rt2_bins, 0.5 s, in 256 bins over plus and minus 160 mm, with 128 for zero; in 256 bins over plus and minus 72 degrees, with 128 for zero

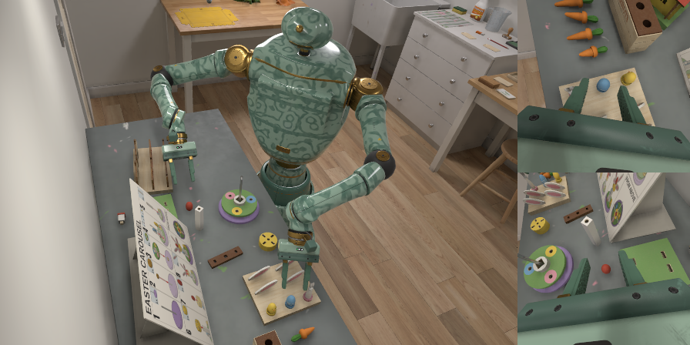R 531 -235 127, 58 49 -65, 64 -77 0, 48. L 727 226 90, 60 21 -77, 32 -95 -1, 48. Base. Camera 1319 253 1023, -71 -21 -68, -36 93 10

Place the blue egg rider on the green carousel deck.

0 128 128 128 128 128 128 144 143 130 98 128 126 128 143 128 128 128
